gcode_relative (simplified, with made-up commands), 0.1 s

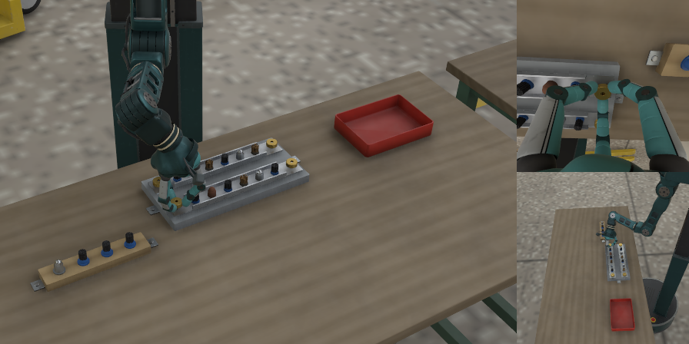R 409 47 46, 0 0 -100, 0 -100 0, 20, tips 0 -18 152, 15 9 152, -17 10 152. Base. Camera 1784 60 1229, -77 9 -63, 8 100 4

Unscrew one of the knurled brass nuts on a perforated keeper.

G91 G1 X0.0 Y0.0 Z0.0 A-0.1 B0.2 C-5.5 S20.9
M100 (thumb) 0.0 -2.1 0.5
M100 (index) 2.6 1.5 0.6
M100 (middle) -2.2 1.6 0.7
